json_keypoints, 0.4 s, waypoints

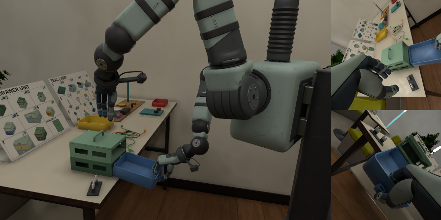R 399 93 793, 25 17 -95, 76 58 30, 10, tips 12 25 105, 18 48 106, 3 47 105, -10 44 102. L 404 319 1091, -1 0 -100, -88 47 1, 26, tips 12 -20 104, 18 -59 105, 4 -59 105, -11 -59 102. Base. Camera -197 769 1323, 63 -73 -27, -75 -66 4
{"right": {"points": [369.4, 73.0, 907.7, 387.6, 84.5, 788.7, 410.4, 102.0, 797.6], "thumb": [12.5, 24.9, 104.7], "index": [17.5, 48.4, 105.6], "middle": [3.4, 46.7, 105.4], "ring": [-10.4, 43.7, 102.3]}, "left": {"points": [404.4, 318.4, 1211.5, 383.3, 329.7, 1091.6, 424.2, 307.8, 1091.3], "thumb": [12.3, -19.9, 104.4], "index": [17.5, -58.8, 105.1], "middle": [3.6, -58.9, 105.4], "ring": [-10.7, -59.0, 102.0]}, "base": [0.0, 0.0, 0.000]}

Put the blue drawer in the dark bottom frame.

{"right": {"points": [392.2, 83.8, 939.3, 398.3, 90.9, 819.3, 414.0, 102.8, 822.5], "thumb": [12.5, 44.9, 97.7], "index": [17.3, 36.1, 100.7], "middle": [3.4, 44.7, 104.4], "ring": [-9.4, 39.7, 100.3]}, "left": {"points": [404.5, 317.9, 1211.5, 383.4, 329.4, 1091.7, 424.3, 307.5, 1091.4], "thumb": [12.5, -19.6, 104.4], "index": [17.5, -58.7, 105.1], "middle": [3.6, -59.5, 105.6], "ring": [-10.7, -59.7, 101.9]}, "base": [-0.1, 0.1, 0.000]}
